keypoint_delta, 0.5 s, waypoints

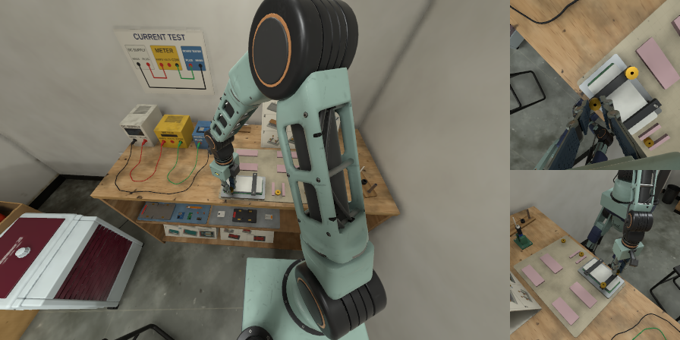R -106 611 397, 0 100 0, 50 0 87, 24. Base. Camera 690, 0 78 63, 100 0 0

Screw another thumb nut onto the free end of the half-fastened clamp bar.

R499502500487500537513500462
